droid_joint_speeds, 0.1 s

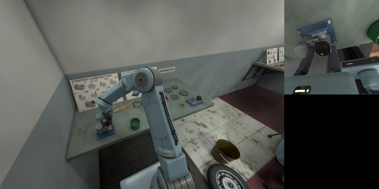R joints 6 37 42 107 -49 57 -138, 509 196 903, 1 -1 -100, -7 -100 0, 48. Torso joints 465. Camera 21 151 1468, 74 -31 -60, -38 -92 0

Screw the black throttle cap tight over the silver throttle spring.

[0.01, 0.05, 0.08, -0.02, -0.08, 0.00, -0.43, 0.33, 0.000]
